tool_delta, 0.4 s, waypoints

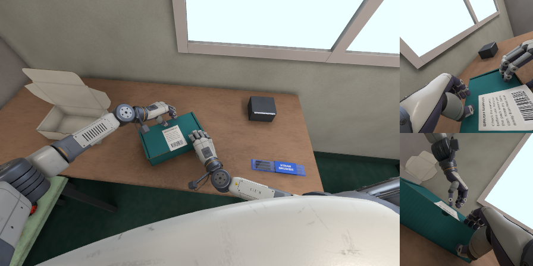R -26 659 372, -31 68 66, -29 -73 62, 52, tips 15 14 124, 21 81 126, 4 81 125, -13 80 122, -27 82 109. L -132 621 468, 33 93 14, -66 34 -67, 22, tips 16 -29 125, 21 -65 125, 4 -66 125, -12 -66 121, -27 -68 109. Base. Head -14 57. Camera 719, 0 84 54, 100 0 0

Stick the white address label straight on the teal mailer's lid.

R528508483482500500484t500512500i500493500m500494500r500492500l500492500 L499501502500500500502t498502500i500500500m500500500r500500500l500500500 B500500500
